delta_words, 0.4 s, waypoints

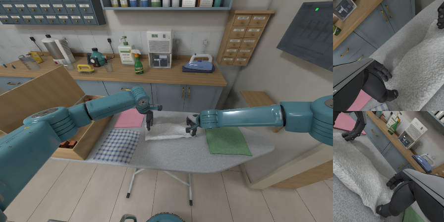R 138 503 391, 0 100 2, -15 -2 99, 60, tips 15 9 124, 21 84 125, 4 84 125. L -96 494 404, 0 92 -39, -1 -39 -92, 36, tips 15 -21 124, 21 -72 125, 4 -72 125. Base. Head 6 43. Camera 1398, 0 68 73, 100 0 0

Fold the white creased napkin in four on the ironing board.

R down 2 away 3 tipaway 0 open 25t500483499i500508500m500509500 L left 1 down 2 tipaway 0 open 3t501499500i500494501m500500500 B500501500
